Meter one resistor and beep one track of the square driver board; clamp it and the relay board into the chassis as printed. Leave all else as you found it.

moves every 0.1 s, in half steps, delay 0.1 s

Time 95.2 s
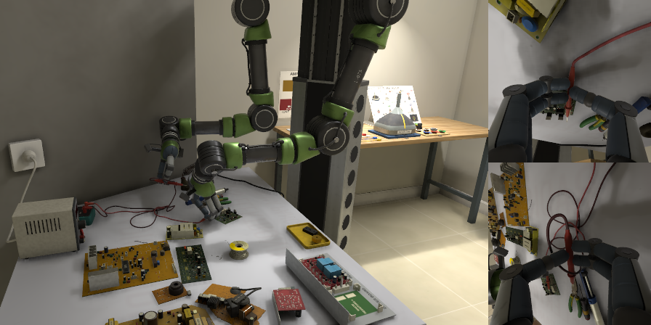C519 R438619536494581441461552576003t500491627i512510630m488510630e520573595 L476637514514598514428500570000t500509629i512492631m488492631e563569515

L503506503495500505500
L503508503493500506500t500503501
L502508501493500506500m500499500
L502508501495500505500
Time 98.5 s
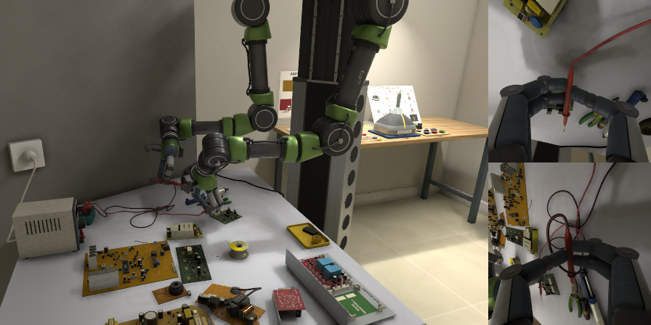C519 R438619536494581441461552576003t500491627i512510630m488510630e520573595 L476633514510599510428500570001t500508627i512490630m488490630e567571517

Lt500486492i500515490m500516490
L502498500
hold
hold
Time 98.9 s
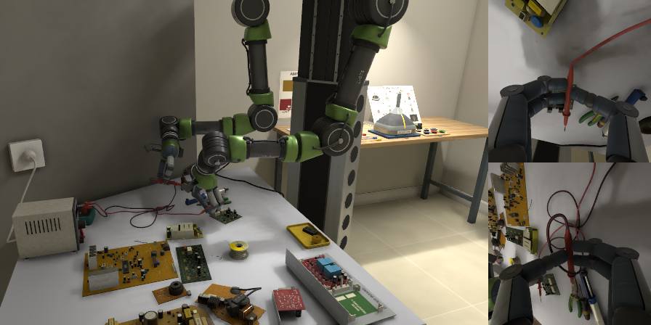C519 R438619536494581441461552576003t500491627i512510630m488510630e520573595 L476632514510599510428500570001t500509627i512490630m488490630e567571517

R503498497498498500500 L503496497500500506500
R508500490 L505494495500500515500
R515500480494496501500 L510490489497500528500
R523500467493496504500 L513486486495498538500
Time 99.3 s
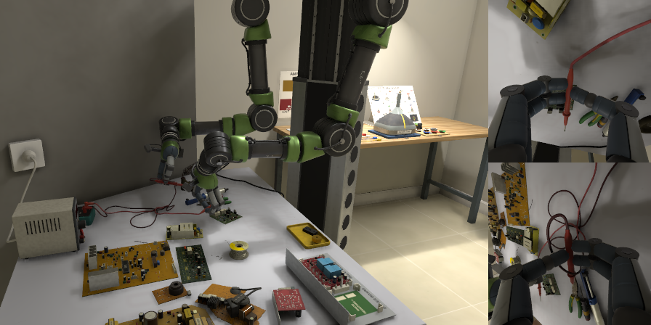C519 R438620536494580441461553575003t500491627i512510630m488510630e519573595 L476632514506599510429498570001t500509628i512490630m488490630e568571517

R532500457489494505500 L516484482495498547500
R538502447487494505500 L516482482494498549500
R545502441487494505500 L518482481494498551500
R549504440487494505500 L516482482494498551500
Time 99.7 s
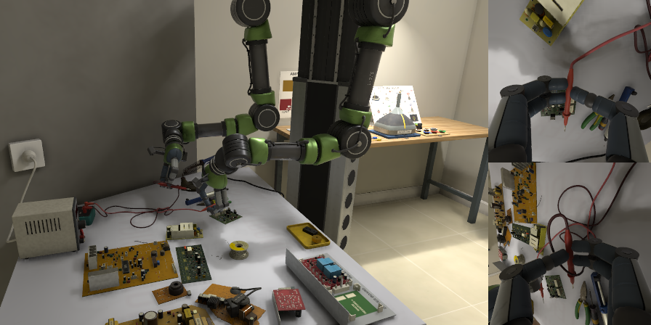C519 R443620529494577436457556571003t500491627i512510630m488510630e521572596 L478629511482598507430483570001t500509628i512490630m488490630e580573519

R551504442487494505500 L516484482495498553500
R556504445485494506500 L515484480495498553500
R557504446484494504500 L515484480495498553500
R561506449486494503500 L515484480495498553500
